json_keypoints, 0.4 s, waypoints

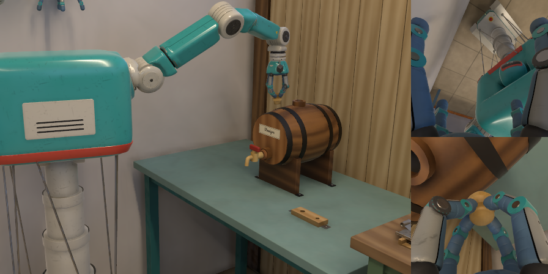R 141 -807 328, -4 -3 -100, 92 40 -5, 19, tips 0 -12 121, 15 0 122, 0 20 122, -16 0 122. L 350 -56 641, 0 0 -100, 0 -100 0, 126, tips 0 73 123, 73 0 123, 0 -73 123, -73 0 123. Base. Camera -1569 76 705, 91 -32 -28, -33 -94 1
{"right": {"points": [146.1, -803.9, 448.1, 122.9, -814.9, 329.3, 158.6, -799.4, 327.3], "thumb": [0.0, -12.3, 121.0], "index": [15.4, 0.0, 122.0], "middle": [0.0, 20.1, 122.1], "ring": [-16.0, 0.0, 121.5]}, "left": {"points": [350.1, -56.2, 761.0, 350.1, -129.5, 641.1, 350.0, 16.6, 640.8], "thumb": [0.0, 72.7, 123.1], "index": [72.8, 0.0, 123.1], "middle": [0.0, -72.8, 123.1], "ring": [-72.8, 0.0, 123.1]}, "base": [0.0, 0.0, 0.000]}

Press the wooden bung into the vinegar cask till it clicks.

{"right": {"points": [75.6, -851.6, 489.4, 66.6, -855.6, 369.2, 89.0, -845.8, 369.6], "thumb": [0.0, 14.7, 99.0], "index": [-27.6, 3.0, 75.0], "middle": [0.0, -24.9, 73.6], "ring": [27.0, 3.0, 77.0]}, "left": {"points": [349.7, -56.5, 760.9, 349.8, -129.7, 641.1, 349.8, 16.4, 640.8]}, "base": [-0.1, 0.0, 0.000]}
